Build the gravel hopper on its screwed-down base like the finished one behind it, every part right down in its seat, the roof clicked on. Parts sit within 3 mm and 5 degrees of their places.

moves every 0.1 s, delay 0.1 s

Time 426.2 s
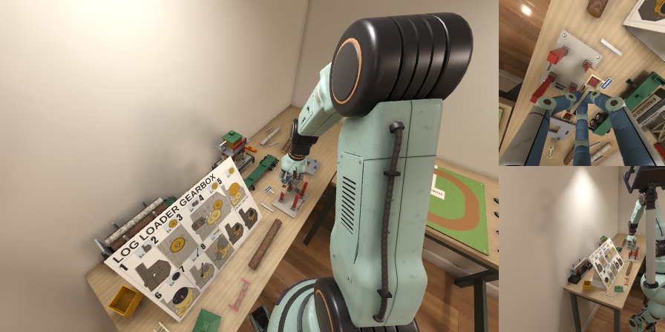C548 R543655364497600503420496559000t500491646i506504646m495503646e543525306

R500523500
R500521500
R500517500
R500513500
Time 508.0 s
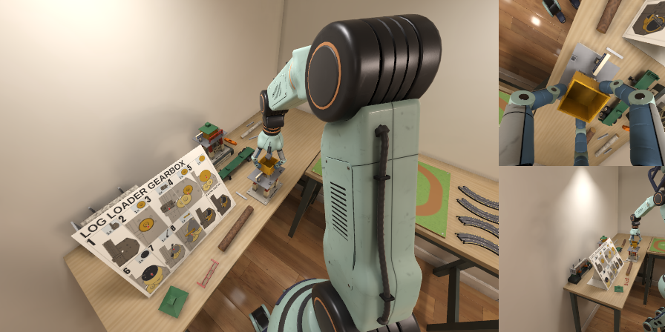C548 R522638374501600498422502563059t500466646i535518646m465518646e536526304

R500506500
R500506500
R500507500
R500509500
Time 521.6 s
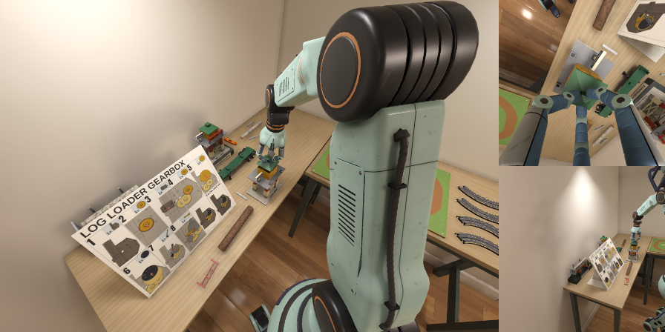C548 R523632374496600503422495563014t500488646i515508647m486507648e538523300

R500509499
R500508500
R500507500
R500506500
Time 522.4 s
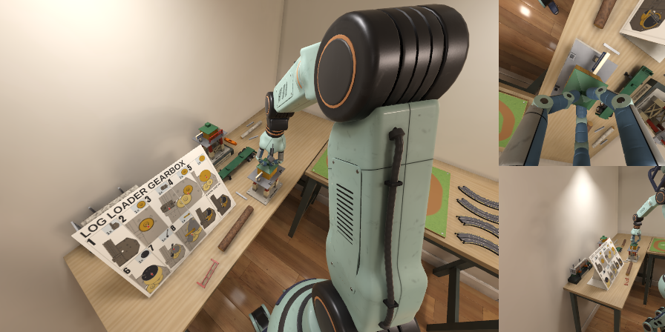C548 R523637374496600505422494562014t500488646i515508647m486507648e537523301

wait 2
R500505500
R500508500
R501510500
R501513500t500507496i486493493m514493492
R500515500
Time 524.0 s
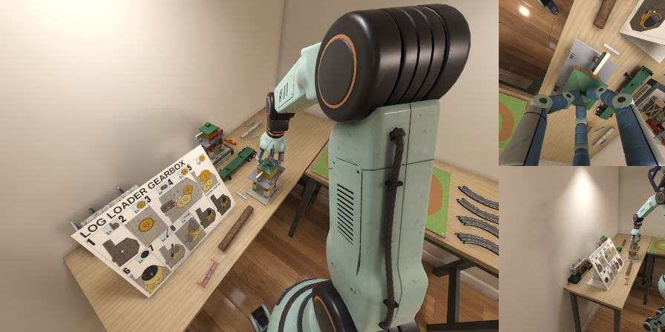C548 R523637374496600505422493562013t500488645i515507646m486507647e537523301

Rt500505499i489496496m511496496
hold
Rt500505498
Ri489495495m511495495
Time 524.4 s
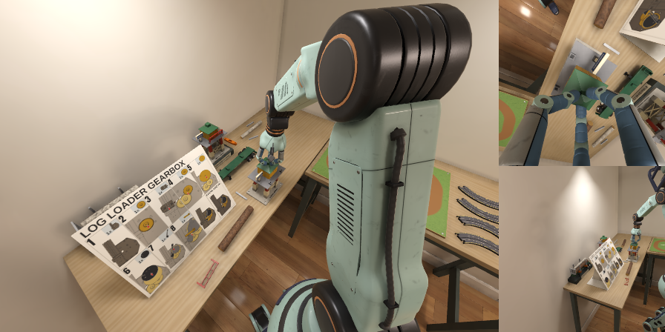C548 R523636374496600505422494562014t500488646i515507647m486507647e537523301

hold
hold
hold
hold
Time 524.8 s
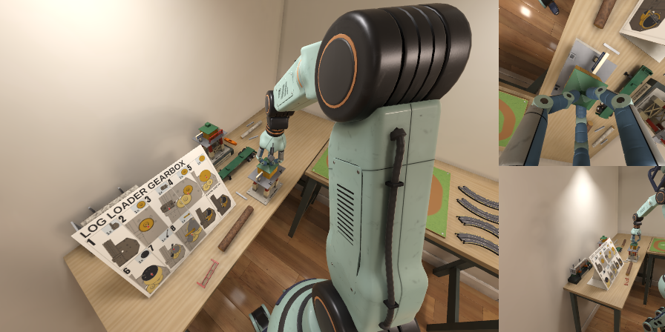C548 R523636374496600505422494562014t500488646i515507647m486507647e537523301

R500503500
R500505500499500500500t500504498i492496496m508496496
Rt500501500i497499499m503499499
Rt500499500i501501500m499501500
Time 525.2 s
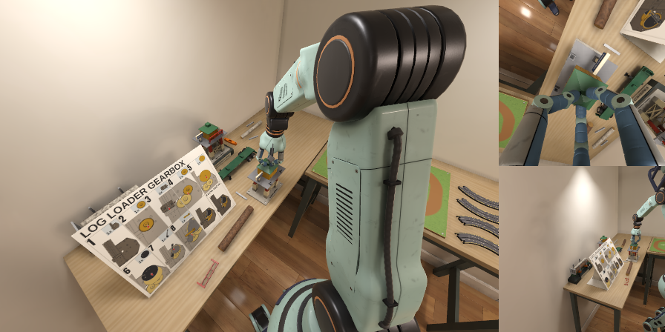C548 R523637374496600504422494562014t500488646i515507647m486507647e537524301

R500501500t500497500i503502500m497502500
Rt500495500i504503500m496503500
Rt500488500i509506499m491506499
Ri505504499m493505499
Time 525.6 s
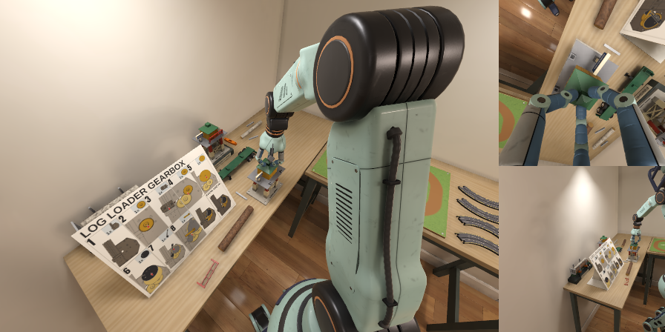C548 R523637374496600504422494562023t500483646i519509647m482509648e537524302

Rt500493500m496503499
Ri500501500
hold
R500499500m501500500
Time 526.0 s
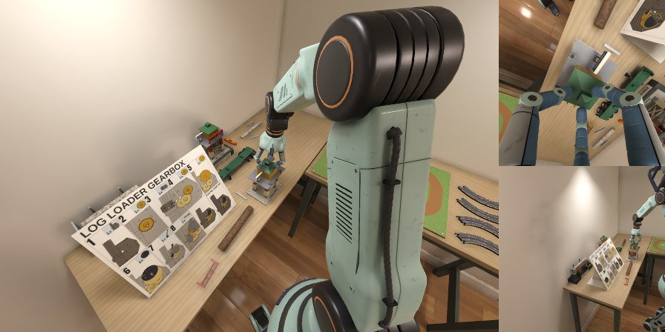C548 R523637374496600504422494562036t500474646i523513646m477513646e537524302

R500493500
R500485500
R500478500
R500476500
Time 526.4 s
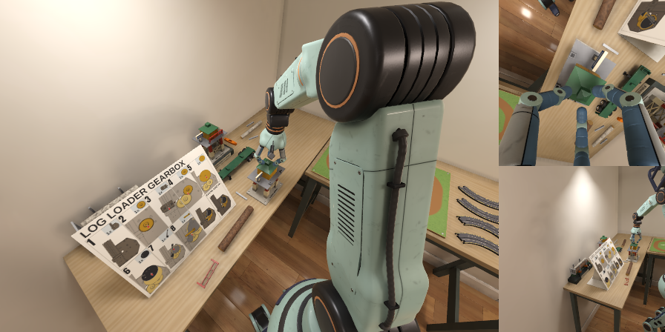C548 R523633374496600504422494562036t500474646i523513647m478513646e538523300

R500485500
R500495500
hold
hold
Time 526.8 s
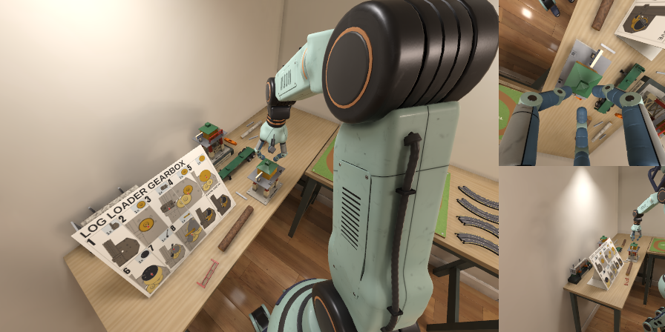C548 R523627374496600504422494563036t500474646i523513647m478513646e538521297

R497496495t500498500i501501500m498501500
R492494488500499500500
R485501477500498500500
R480509467500498500500
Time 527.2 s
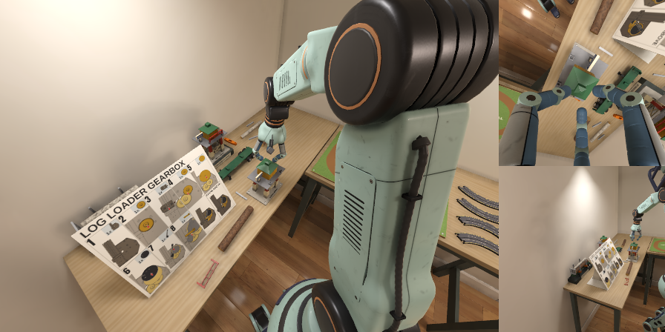C548 R520626370496600504422494562039t500473646i524514647m476514646e538520295

R476515461499497500500
R475517459499497499500
R475518459499498499500
R474519458499498500500
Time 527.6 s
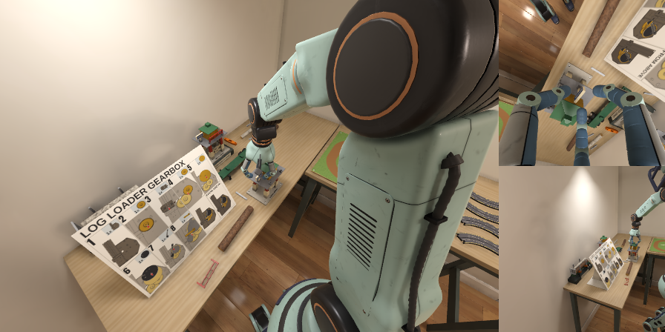C548 R512631356497600504419495559039t500472646i524514647m476514646e536517287

R474519458499497500500
R475518459499497500500
R474518459499497500500
R474518459498497500500
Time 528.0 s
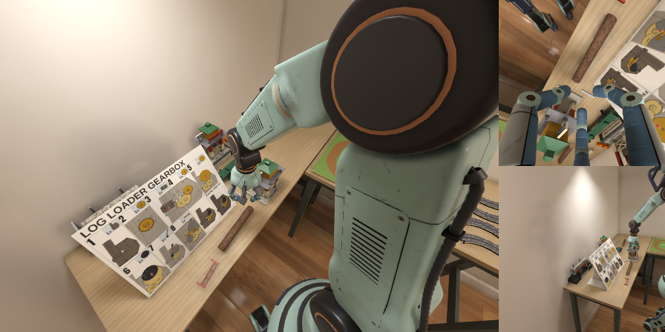C548 R499641336498600503417496555040t500472646i524514647m476514646e533516283

R475518459498497500500
R475519459499498500500
R475519459499498500500
R474518458499497500500
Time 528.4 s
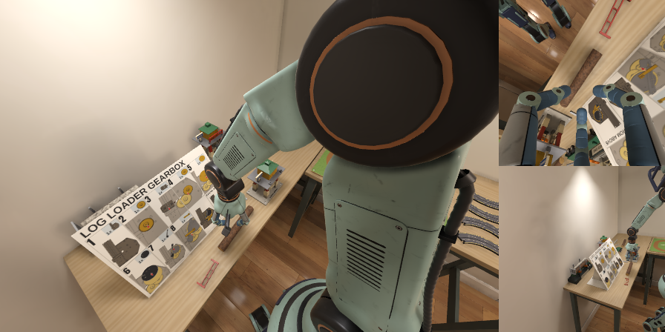C548 R488649318499600502415498552040t500472646i524514647m476514646e528516281

R474518458499497500500
R474519459499497500500
R474521460498497500500
R476522462498498500500
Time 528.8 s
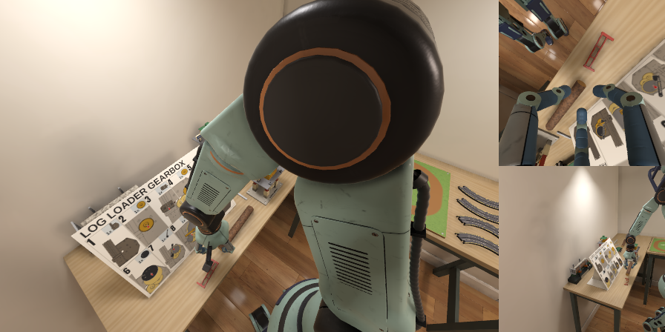C548 R477657300500600501413499548040t500472646i524514647m476514646e519519280

R480526468499498500500
R485528477
R492526488
R497520496
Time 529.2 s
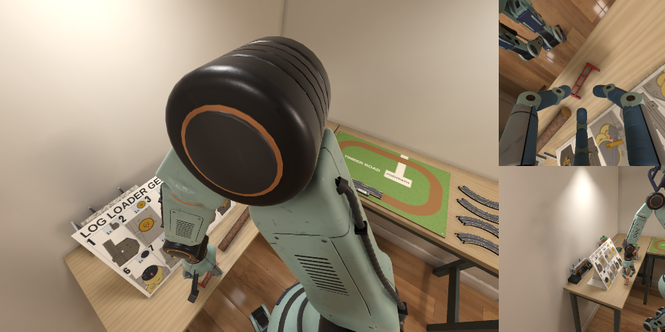C548 R469668287500600501411500546040t500472646i524514647m476514646e505525279

R500511500
R501504501
hold
R500500500
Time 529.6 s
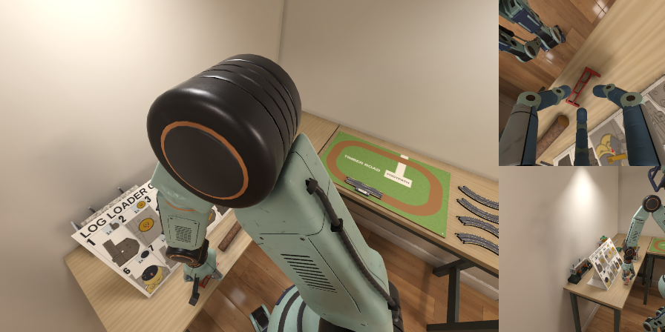C548 R469672287500600500411500546040t500472646i524514647m476514646e500528281

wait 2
R500506500
R499512500500499500500
R499513500
R500511500
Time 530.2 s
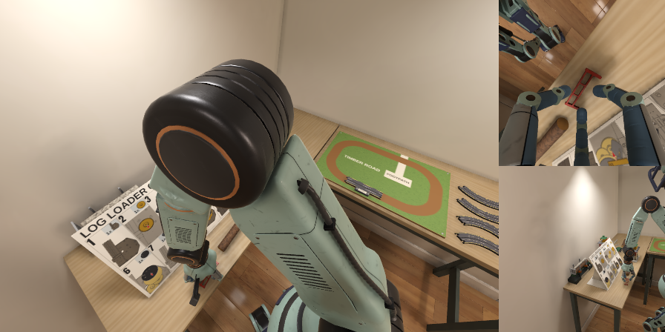C548 R469675287500600500411500546040t500472646i524514647m476514646e498530282

R501508500
R500506500
R499504500
hold
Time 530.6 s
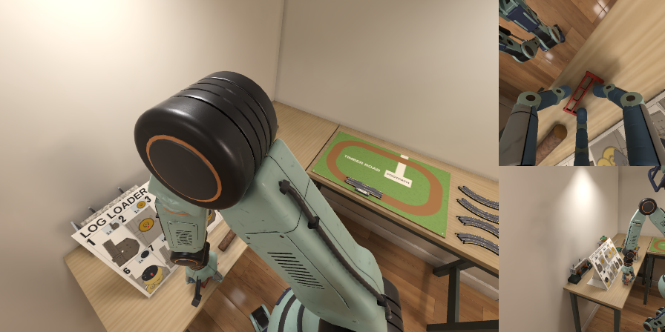C548 R469679287500600500411500546040t500472646i524514647m476514646e495533283

hold
Rt500505500i496498500m504498500
hold
Rt500505500i496497500m504498500
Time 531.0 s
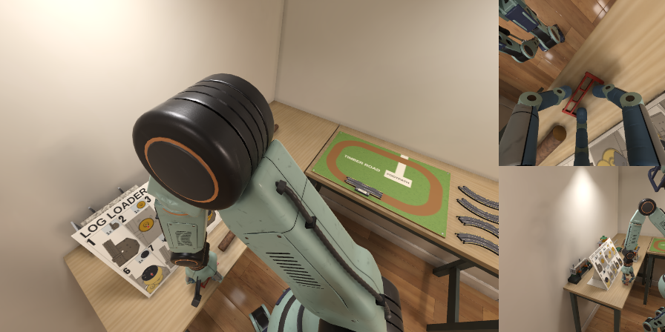C548 R469679287500600500411500546035t500475647i522513647m477513646e495533283

Rt500505500i496497500m504498500
Rt500505500i496497500m504498500
Rt500505500i496498500m504498500
Rt500505500i495498500m504498500
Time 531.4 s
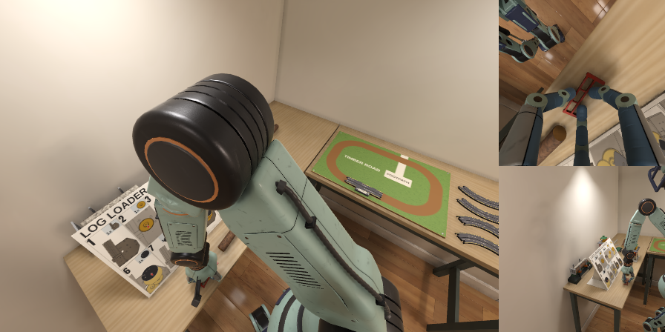C548 R469679287500600500411500546024t500481647i518510647m482510647e495533283

Rt500499500i495498500m504497500
Rt500499500i495497500m504497500
Ri495496500m505497500
Ri495496500m505497500
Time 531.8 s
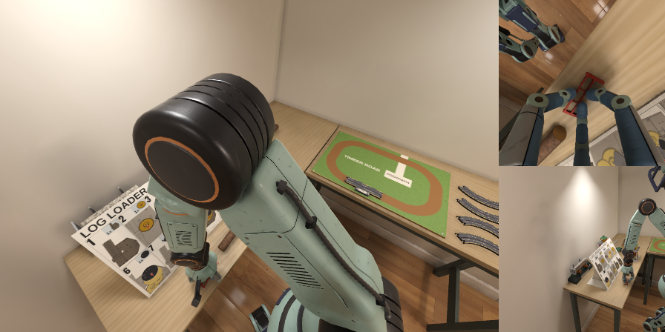C548 R469679287500600500411500546017t500481647i513508647m486508647e495533283

Ri495496500m505497500
Ri494496499m505496499
Ri494496499m505496499
R501501500i495496499m505496499
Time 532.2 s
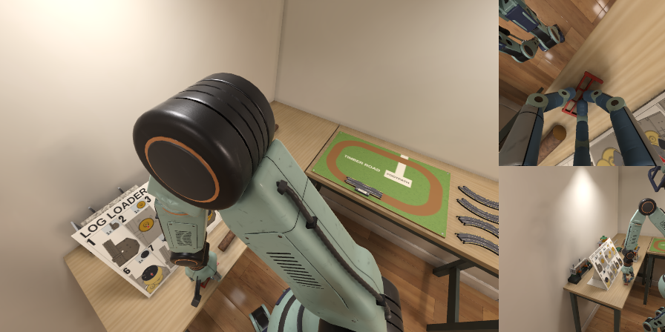C548 R469679287500600500411500546011t500480647i508506648m491506647e495533283

Rt500503499i498497498m502498499
Rt500507497i494495495m506496496
Rt500508497i492494495m507496495
R500501500
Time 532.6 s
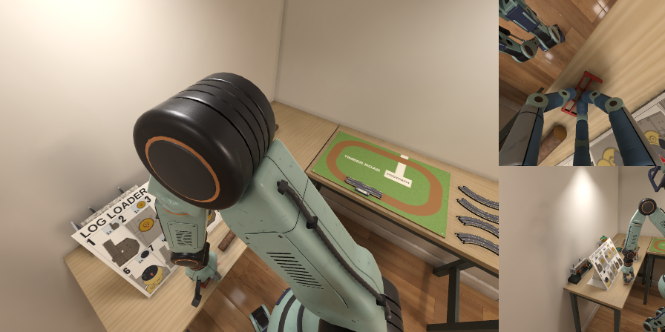C548 R469679287500600500411500546007t500481647i506505647m493505647e495533283

R500497500t500505498i492495495m507496495
R500493500t500506498i491494494m508495495
R500490500t500507497i490494493m509495494
R500488500t500508496i490494493m510495494
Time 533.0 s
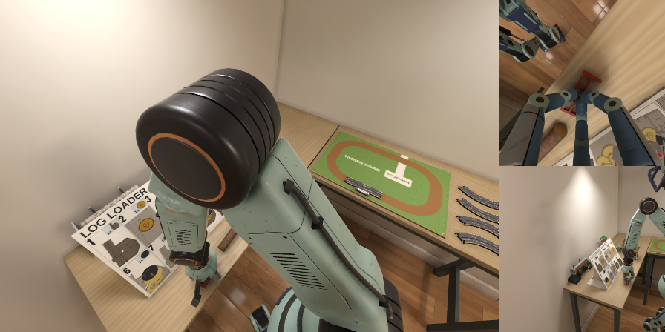C548 R469677287500600500411500546004t500483646i505503646m493503646e496532282

R500483500
R500478500
R500474500
R500474500
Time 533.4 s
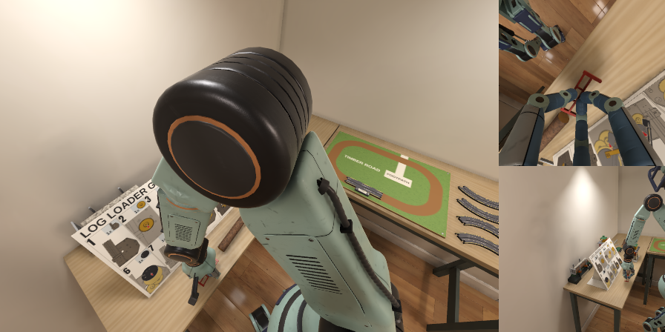C548 R469670287500600500411499546004t500483646i505503646m493503646e502527280

R500483500
hold
hold
hold
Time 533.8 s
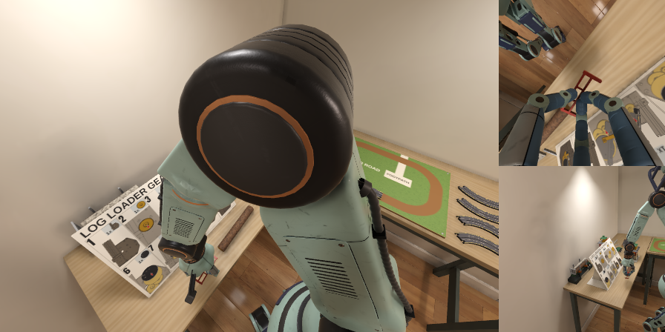C548 R469663287500600500411500546004t500483646i505503646m493503646e508523278

R505500502498503501500
R509499504497507503500
R513495508496511505500
R515491510494513506500
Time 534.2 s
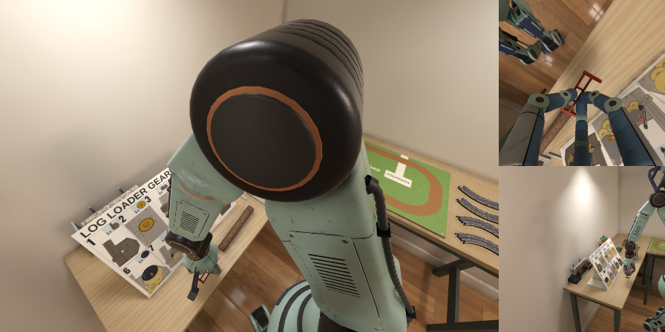C548 R471663288498600498413499550004t500483646i505503646m493503646e510522279

R516489512493514506500
R516488514492515505500
R516488515491516505500
R516489515490516505500
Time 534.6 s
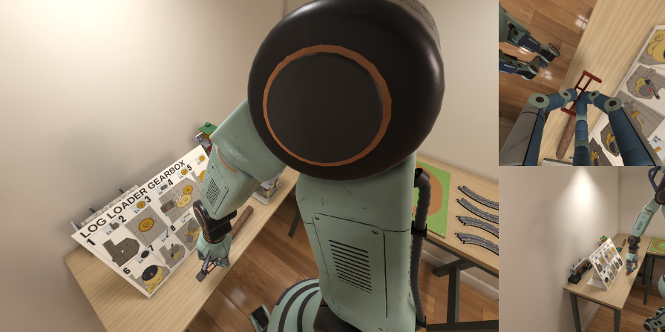C548 R478657293487598488428499569004t500483646i505503646m493503646e520519281

R516490515490515504500
R515491516490515504500
R515493517489515504500
R516494517489515504500
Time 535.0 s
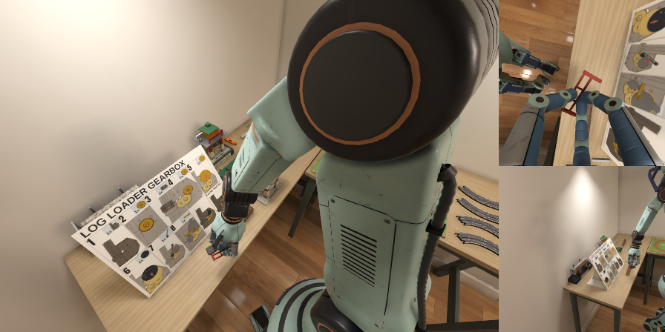C548 R485653300476594477446506584004t500483646i505503646m493503646e527517283

R516495517489514503500
R517496517489514503500
R517497517488514504500
R517497517488514505500
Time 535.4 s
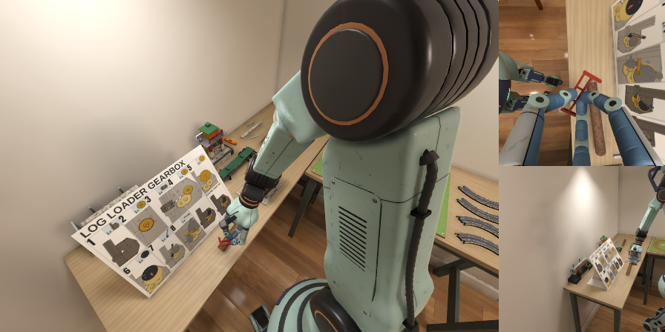C548 R491650307464588468464519591004t500483646i505503646m493503646e531518289

R517497517489514505500
R517498516489514505500
R518498515488513506500
R518499516489513506500
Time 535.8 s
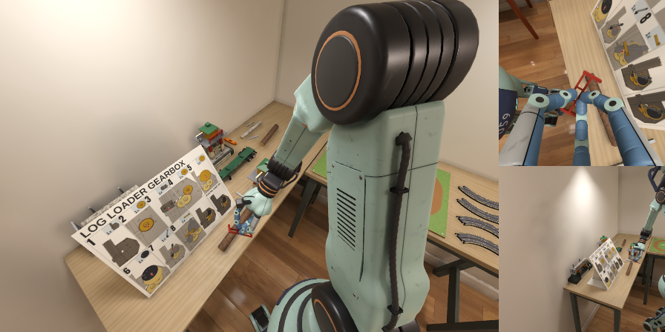C548 R498649314450578462482533593004t500483646i505503646m493503646e536522298

R518499516489513507500
R518498516490513508500
R519498515490513509500
R518499515490513510500
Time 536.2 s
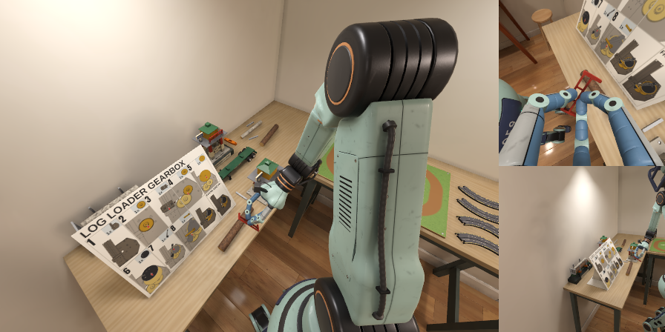C548 R506648321434565462495547588004t500483646i505503646m493503646e543527308

R517499515491513511500
R517499516491512511500
R517499515491512511500
R516500515492512512500
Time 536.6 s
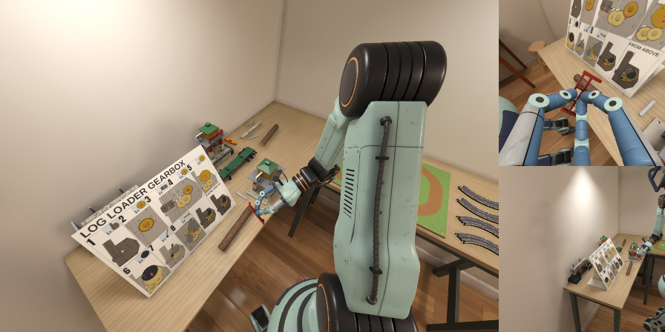C548 R513647328418548468503559581004t500483646i505503646m493503646e553534317

R515500514492511512500
R514500514491511512500
R513500514491512512500
R512500514491512512500
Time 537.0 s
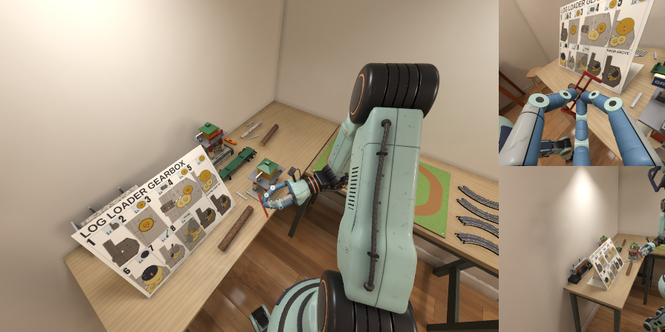C548 R519646334408531476504568573004t500483646i505503646m493503646e563544325

R511500513491512512500
R510501512491512512500
R509501512491512511500
R508501512490512510500
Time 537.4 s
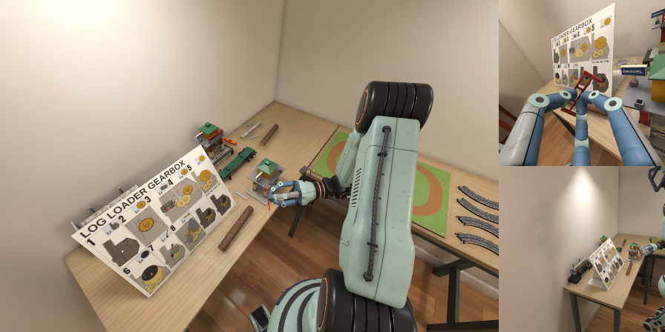C548 R524645341401509493503579561004t500483646i505503646m493503646e572554331

R507501512490513510500
R506501511490513510500
R506501510489513509500
R506500510489513508500
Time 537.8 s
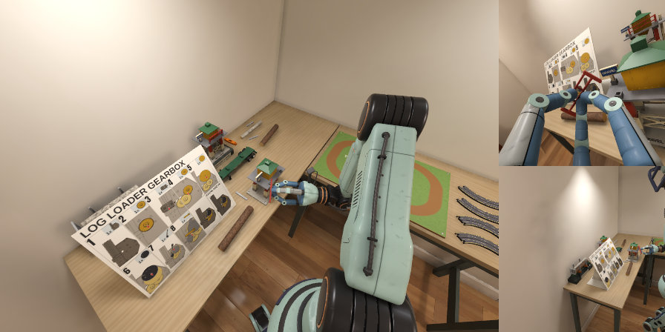C548 R527645346400496509501587549004t500483646i505503646m493503646e577562334

R506500511489513508500
R505500511488513507500
R505500511488514506500
R506500511488514505500
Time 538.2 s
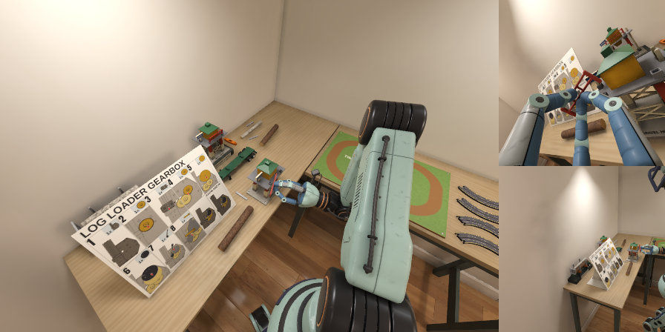C548 R529645352406488532498595531004t500483646i505503646m493503646e580566335

R507500512488513505500
R507499513487513504500
R507498514488513503500
R506498515489512502500
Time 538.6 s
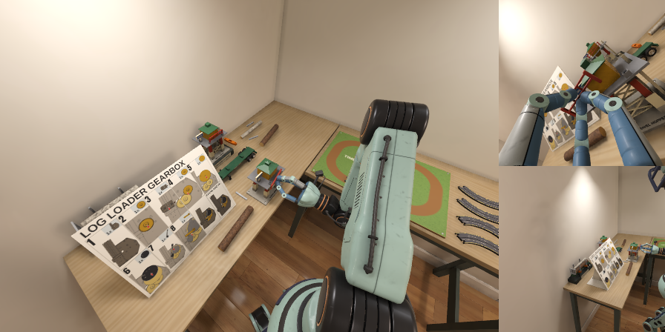C548 R533645358415490552496599513004t500483646i505503646m493503646e581565334

R502500515492508501500
R499500514495504500500
R499500509
hold
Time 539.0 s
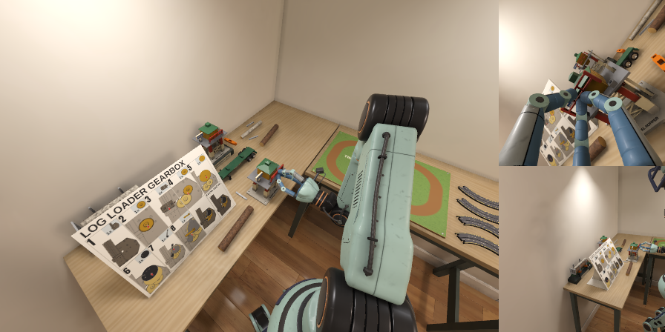C548 R534645364421495561496600503004t500483646i505503646m493503646e578562333

R500500500
hold
hold
R500504502
R500508504499500500500
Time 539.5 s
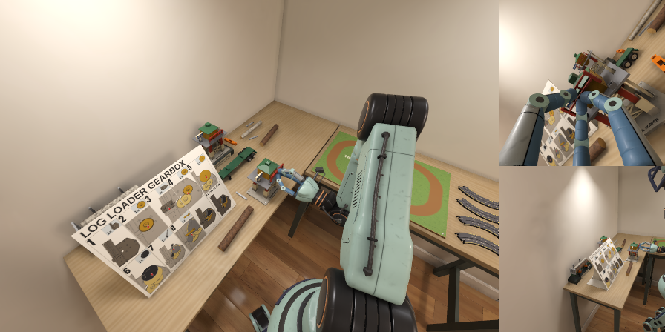C548 R534645365421495561496600503004t500483646i505503646m493503646e577561334

R500509504
R500507502
R500506501
R500506500
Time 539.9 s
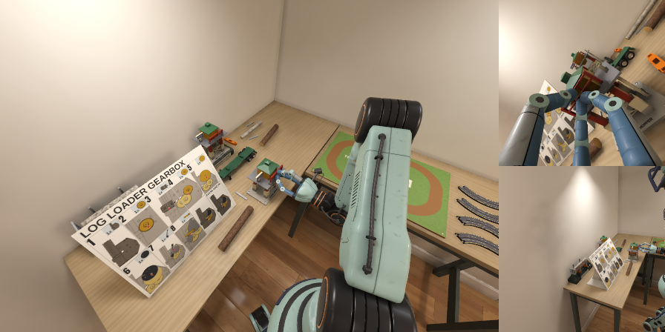C548 R534648366421495561496600502004t500483646i505503646m493503646e577564335

R500506500
R500505500
R500503500
hold
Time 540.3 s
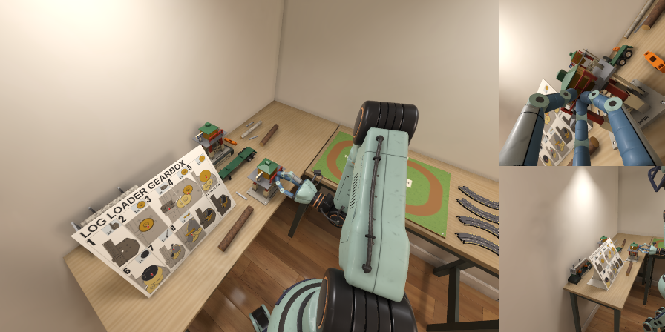C548 R534650366421495561496600502004t500483646i505503646m493503646e578567336

hold
Rt500508497
R500500500t500505498i496498497m504498497
R500499500t500502500i505503500m496503500
Rt500500501i509506501m492505501
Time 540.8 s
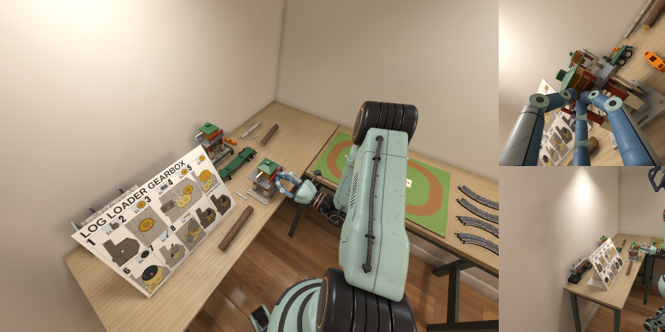C548 R534651366421495561496600502004t500483646i505503646m493503646e578567336

R500498500t500499500i509505501m493505501
R501498499t500499500
hold
R501499500
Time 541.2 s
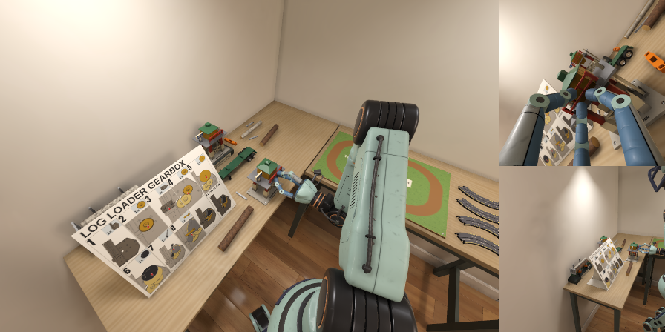C548 R534650366421496561496600502016t500483647i514508646m486508646e578566336

hold
hold
R501500499
R502500498
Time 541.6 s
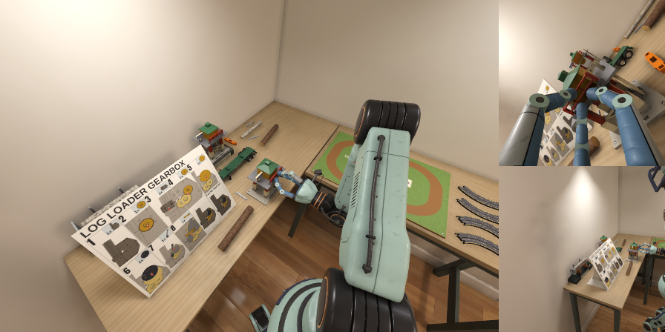C548 R534650366421496561496600502018t500483647i515508647m486508646e578566336

R505500496
R510500492t500494500i505503500m494503500
R518496486t500482500i515509500m484509500
R524490482t500481500i517510500m483510500
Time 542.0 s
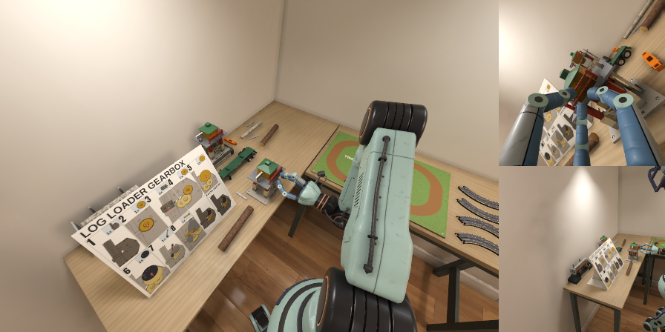C548 R536650364421496561496600502021t500481647i516509647m484509646e581566335

R525484481500499500500
R524481481
R522482483
R518486487
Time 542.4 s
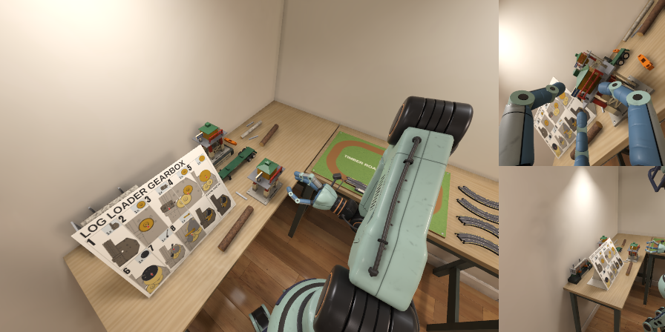C548 R547644356421496561496600502058t500463647i532518647m468518646e591560326

R510492492
hold
hold
R500500501
